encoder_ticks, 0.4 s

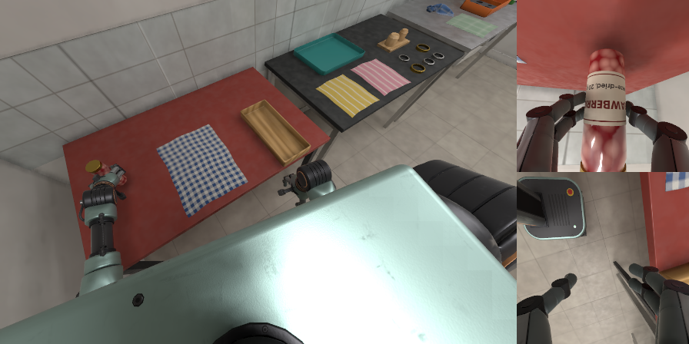R joints -31 1 138 0 -99 1, 277 -239 91, 14 0 -99, 99 0 14, 74, tips 0 -46 146, 12 45 146, -12 45 146. L joints 7 20 83 -5 -35 -59, 639 434 101, 81 27 -52, -33 94 -2, 46, tips 0 35 145, 12 -29 146, -12 -27 146. Torso joints 821. Base. Camera 111 -22 743, 42 -17 -89, -38 -93 0
1699,2056,3615,2052,921,2054,74,0,-46,146,12,45,146,-12,45,146,2122,2272,2992,1986,1650,1375,46,0,35,145,12,-29,146,-12,-27,146,821,0,0,2048

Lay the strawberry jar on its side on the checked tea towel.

1700,2055,3614,2052,921,2054,74,0,-46,146,12,45,146,-12,45,146,2203,2141,3081,1981,1275,1530,31,0,5,135,12,-5,139,-12,-2,138,821,0,0,2048
